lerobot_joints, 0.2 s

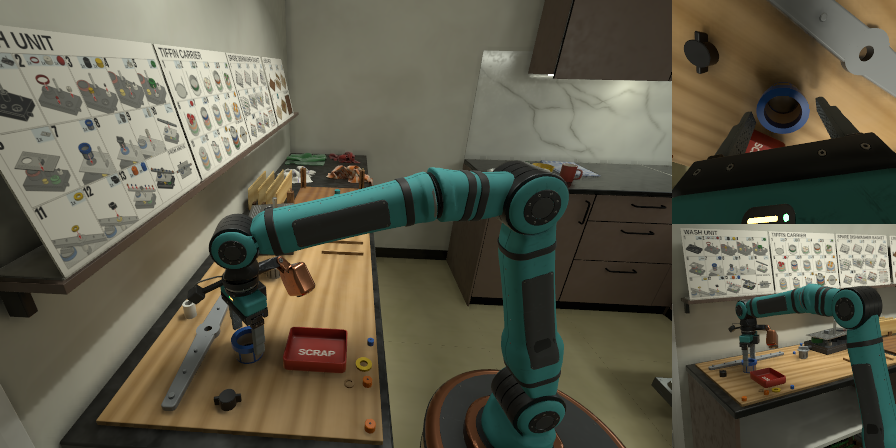R joints -7 11 91 0 77 145, 762 92 61, -1 0 -100, 67 -74 0, 85. Camera 574 646 579, 1 -91 -42, -100 -2 2
{"j1.pos": -7.5, "j2.pos": 11.2, "j3.pos": 91.5, "j4.pos": 0.0, "j5.pos": 77.4, "j6.pos": 145.0, "grip.pos": 77}

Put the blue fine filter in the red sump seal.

{"j1.pos": -7.4, "j2.pos": 11.2, "j3.pos": 91.5, "j4.pos": 0.0, "j5.pos": 77.4, "j6.pos": 145.0, "grip.pos": 55}
